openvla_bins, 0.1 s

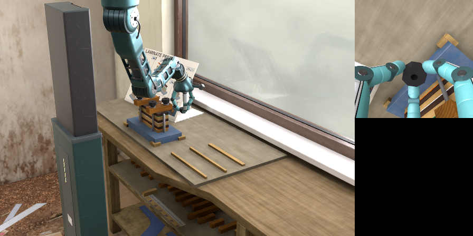R 28 -45 2248, 0 93 37, -78 23 -58, 30, tips 0 -23 152, 20 12 152, -20 12 152. Base. Camera 926, 0 -93 -37

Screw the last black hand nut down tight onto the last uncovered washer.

123 112 133 129 120 126 26 128 128 128 128 128 128 128 128 128 128 128 128
